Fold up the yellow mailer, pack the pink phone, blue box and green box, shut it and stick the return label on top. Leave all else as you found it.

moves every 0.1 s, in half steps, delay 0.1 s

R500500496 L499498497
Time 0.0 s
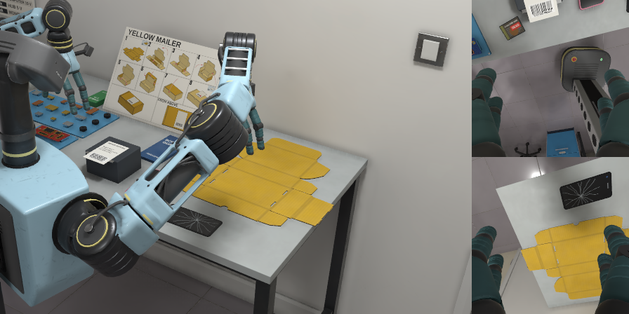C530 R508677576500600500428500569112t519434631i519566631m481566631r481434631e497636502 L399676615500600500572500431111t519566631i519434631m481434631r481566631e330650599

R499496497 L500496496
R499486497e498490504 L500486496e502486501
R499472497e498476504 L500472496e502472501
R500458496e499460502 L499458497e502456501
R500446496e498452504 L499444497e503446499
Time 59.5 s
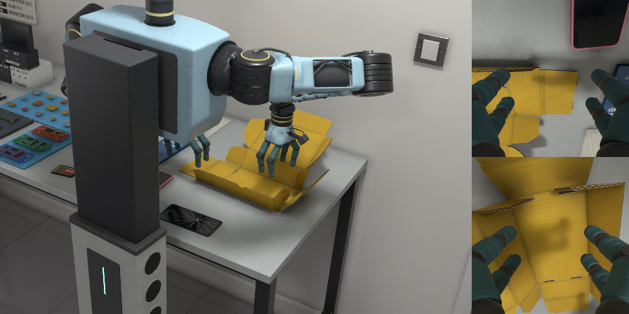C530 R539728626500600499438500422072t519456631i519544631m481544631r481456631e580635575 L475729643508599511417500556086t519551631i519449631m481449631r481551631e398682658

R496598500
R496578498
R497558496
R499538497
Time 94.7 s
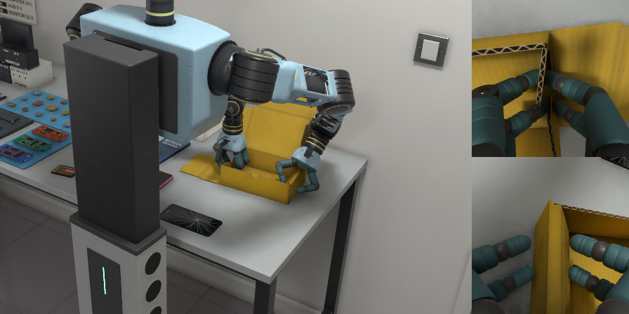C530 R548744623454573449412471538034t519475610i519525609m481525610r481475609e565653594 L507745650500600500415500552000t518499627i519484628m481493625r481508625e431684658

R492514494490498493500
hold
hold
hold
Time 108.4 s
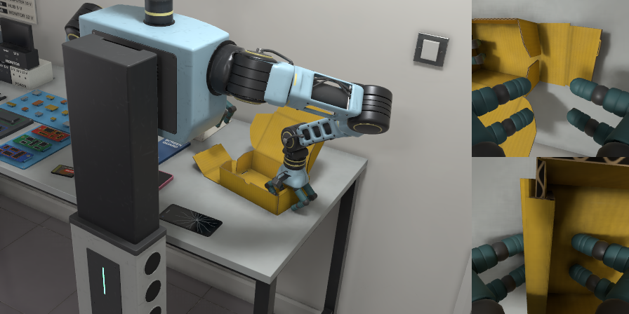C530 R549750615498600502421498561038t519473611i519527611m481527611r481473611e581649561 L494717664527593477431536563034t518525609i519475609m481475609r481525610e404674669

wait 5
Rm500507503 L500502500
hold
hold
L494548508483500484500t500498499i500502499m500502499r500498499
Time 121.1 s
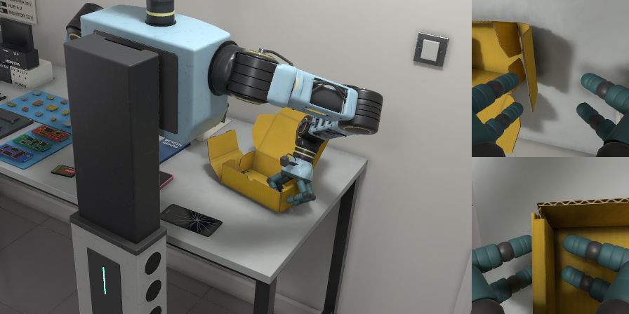C530 R544743605464579451426508567024t519480609i519520608m481519609r481480609e576656572 L490716668526594478430534563060t519538620i519462620m481462620r481538620e401673670

R497518494486500502500
R499524497491500495500
R499522497
R499518497
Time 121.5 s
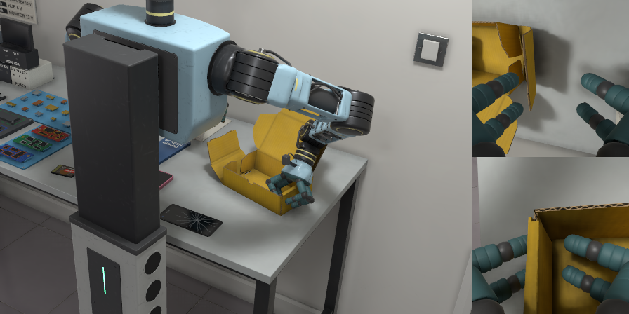C530 R543746605463574444426513566024t519479609i519520609m481520609r481480609e573658576 L490716668526594478430534563060t519538620i519462620m481462620r481538620e401673670

R500516496
Rr500499500
Rt500501501
Rm500502503
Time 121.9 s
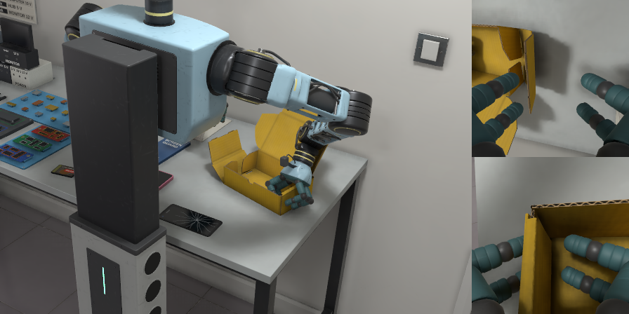C530 R543746605464575445427514567024t519479609i519520609m481519607r481480609e573658575 L490716668526594478430534563060t519538620i519462620m481462620r481538620e401673669

hold
Rr500500501
Rt500501500m500503504
R501510494m500504504
R501498494t500502499
R501486494m500505505
R503480495497502505500
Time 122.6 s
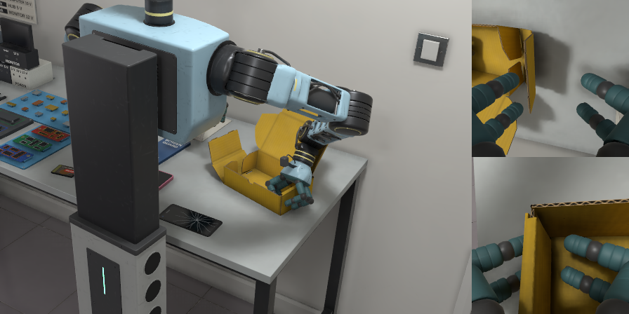C530 R543746605464575445427513567024t519480610i519520609m481519608r481480610e574658575 L490716668526594478430534563060t519538620i519462620m481462620r481538620e401673670

R505480496503504508500t500501499r500501499
R506488497506504510500t500499499m500500499
R506496497507504508500t500499500m500498497
hold
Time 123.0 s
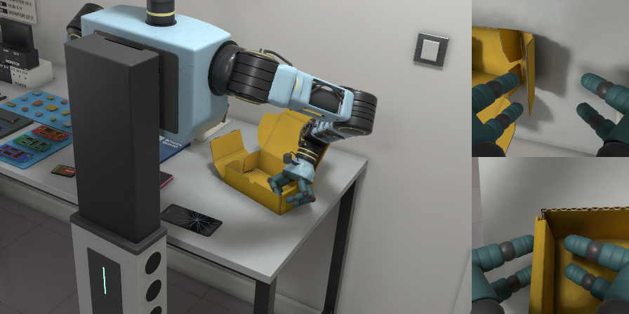C530 R544743604460574447427509568023t519481609i519520609m481522611r481480609e575657572 L490716668526594478430534563060t519538620i519462620m481462620r481538620e401673670

R503502499
hold
hold
hold
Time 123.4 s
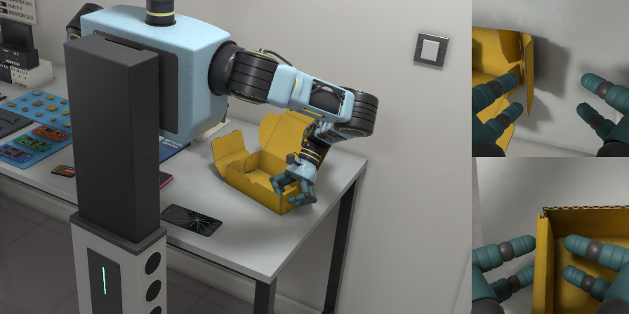C530 R545744605458575448428507569024t519480609i519520609m481520609r481480609e575657572 L490716668526594478430534563060t519538620i519462620m481462620r481538620e401673670

hold
R499500497499500502500
hold
R500502496
hold
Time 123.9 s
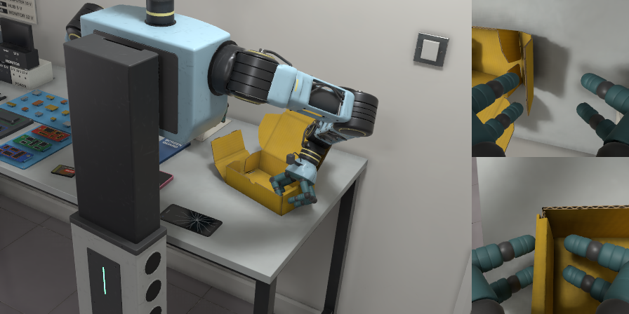C530 R545744604458574448428507569024t519480609i519520609m481520609r481480609e575657572 L490716668526594478430534563060t519538620i519462620m481462620r481538620e401673670

hold
R499500497
hold
hold
Rt500505500i500495500m500495500r500505500
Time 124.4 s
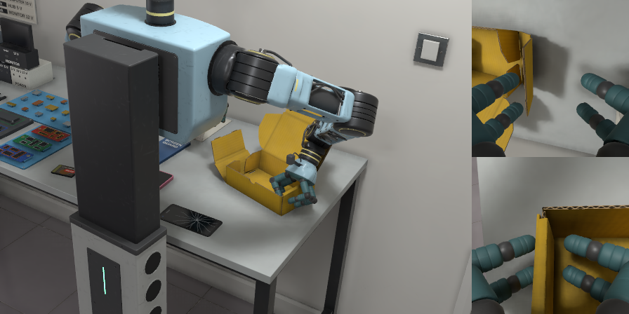C530 R545744604458574448428507569024t519480609i519520609m481520609r481480609e575657572 L490716668526594478430534563060t519538620i519462620m481462620r481538620e401673670

hold
Rt500505500m500495500
Rt500503500i500495500m500495500r500505500
Rt500499500i500495500m500495500r500505500
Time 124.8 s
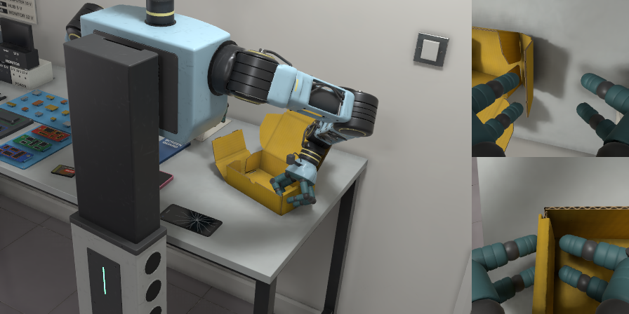C530 R545744604458574448428507569014t519485609i519515609m481515609r481485609e575657572 L490716668526594478430534563060t519538620i519462620m481462620r481538620e401673670

Rm500495500r500505500
Ri500495500m500495500r500499500
Ri500500501m500495500
Rt500502499i500498499m500498499r500503498
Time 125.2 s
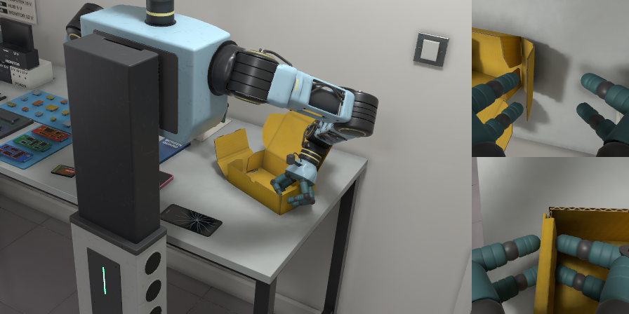C530 R545744604458574448428507569011t519484609i519511609m481510609r481486610e575657572 L490716668526594478430534563060t519538620i519462620m481462620r481538620e401673670

Rt500504498i500496497m500497497r500507496
Rt500506497i500494495m500495495r500510495
hold
hold
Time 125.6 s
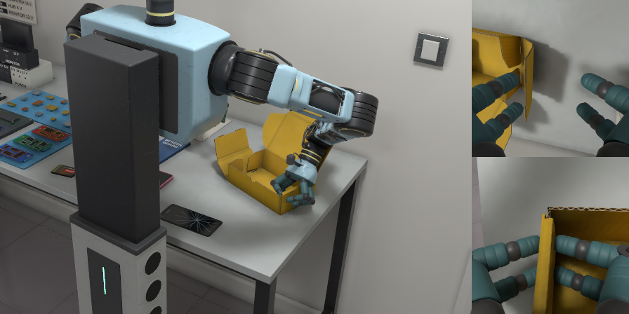C530 R545744604458574448428507569006t519488607i519509608m481509608r481488609e575657572 L490716668526594478430534563060t519538620i519462620m481462620r481538620e401673670

Rt500501499
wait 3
Ri500496497r500507495
R498502499
R498506499500500500500
R498510499498500499500
R499516497
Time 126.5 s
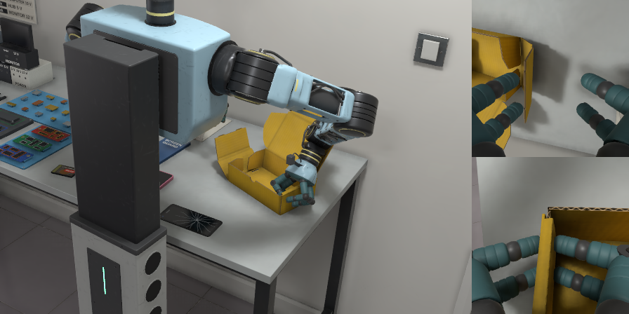C530 R545744604458574448428508569006t519487607i519509607m481509608r481488609e575657572 L490716668526594478430534563060t519538620i519462620m481462620r481538620e401673670

R501520498498500499500
R501522498498500499500
R501522498t500502499
R501522498
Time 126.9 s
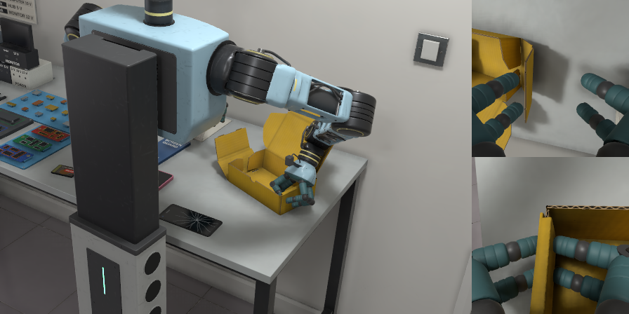C530 R545745604460575448428509569005t519487607i519508606m481508607r481488608e575658573 L490716668526594478430534563060t519538620i519462620m481462620r481538620e401673669

R501520498496500503500
hold
hold
hold
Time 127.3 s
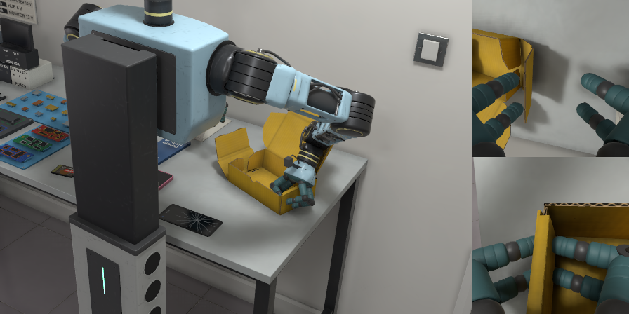C530 R545746605461576448428510568005t519487607i519508605m481508606r481488608e574658573 L490716668526594478430534563060t519538620i519462620m481462620r481538620e401673669

hold
R500508496498500504500 L514500478506498510500t500488490i500513490m500513490r500488490
R498502495500500500500 L526500455515496519500t500494499i500511498m500511498r500490498
R491500495500494500500 L535500433520494526500t500496496i500507495m500507495r500494495
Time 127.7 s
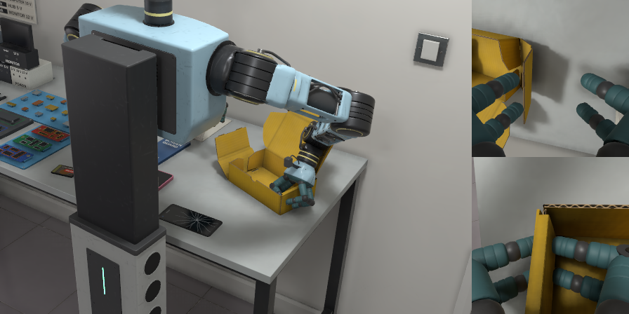C530 R545746604462576448428511568005t519487607i519508605m481508606r481488608e575658573 L490716667523595479429531563048t519532616i519467617m481467616r481533616e404674670

R484500496499490502500 L536498426524492528500t500497496i500504496m500504496r500496496
R477502497499484502500 L535500424525492529500t500497495m500502496r500498496
R472502497499482502500 L533508429526492527500t500496496m500502496r500498496
R470502498499482502500 L532526440525494529500t500497497i500502497m500502497r500498497
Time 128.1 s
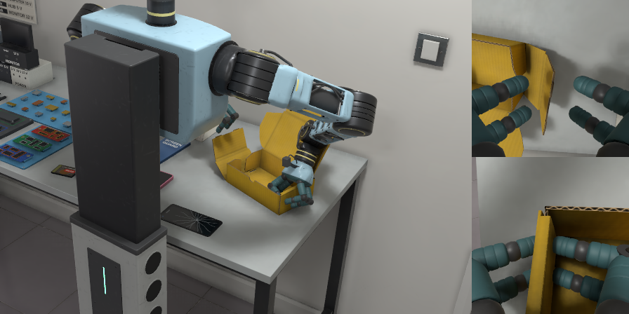C530 R543746604465576446424511564005t519487607i519508606m481508606r481488608e574658574 L497716655508599493423511563038t519528612i519473612m481473612r481527612e420677669

R471502499499482502500 L527544453524496528500t500494498i500508497m500507497r500492497
R474502498499484502500 L524560467521498525500t500488493i500518490m500517490r500482490
R480502499500486500500 L518566478518498521500t500498498i500504498m500504498r500496498
R485504499 L515562485516500517500t500504501i500495501m500495501r500505501
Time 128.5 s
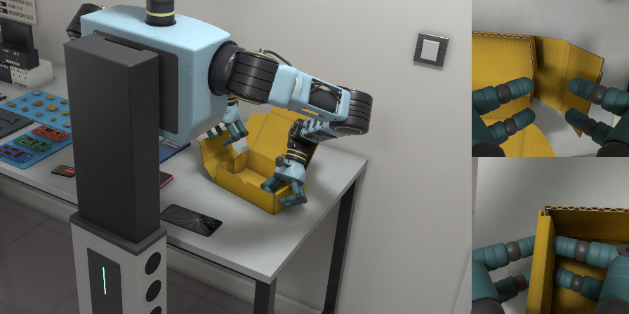C530 R539746604470576442418511556005t519487607i519508606m481508606r481488608e573658577 L501724648492599506421490561019t519519607i519483607m481483607r481517607e433679664

R490506497 L508552489513500514500
R495506497499498502500 L504532493
R495506497499498502500 L502516496503500504500
hold
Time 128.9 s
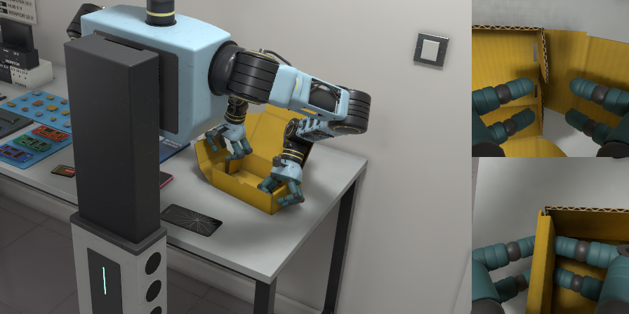C530 R539746604472576442417511554005t519487607i519508606m481508606r481488608e572659578 L503732646484598513423479560033t519525610i519476609m481475609r481524609e438680661

L498500499500500500500
hold
hold
L503516504500504500500t500496499i500504499m500505499r500495499
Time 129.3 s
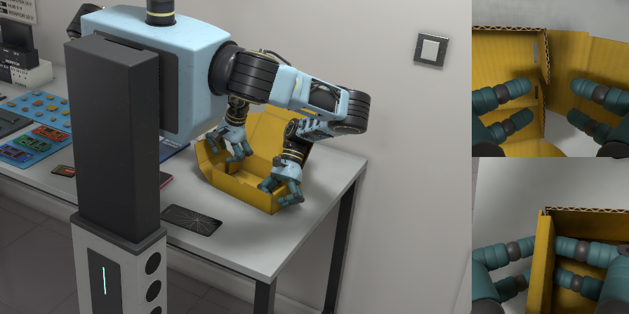C530 R538746604472576442417511554005t519487607i519508606m481508606r481487608e572659578 L503732646483598513423479560034t519525610i519475610m481475609r481525610e438680661

L507532508500506500500
L508544511500506500500i500504500m500505500
L503544506t500495500i500505500m500505500r500495500
L499540502t500495500i500505500m500505500r500495500
